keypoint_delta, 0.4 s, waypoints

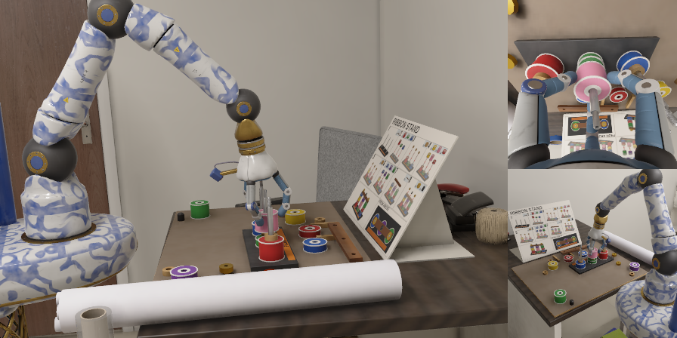R 9 353 1227, 15 99 8, 42 -14 90, 51, tips 0 -34 146, 29 17 146, -29 16 146. Base. Camera 449, -1 20 98, 100 5 0

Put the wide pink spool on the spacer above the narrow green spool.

R500508499498500500502498507t500499500i501501500m499501500 B500500500
